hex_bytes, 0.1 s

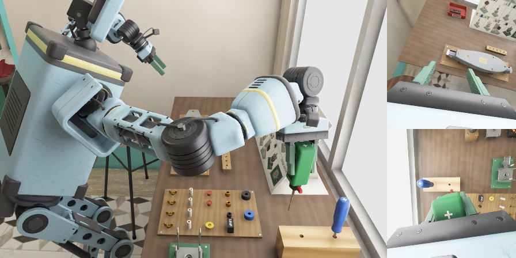R 259 471 634, 4 94 -34, -98 -2 -18, 42. L -136 467 1349, 63 77 2, 2 0 -100, 75. Base. Camera 716, 0 49 87, 100 0 0

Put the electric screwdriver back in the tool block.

89E7D58497C680D881B5F800800800800800800522800800800
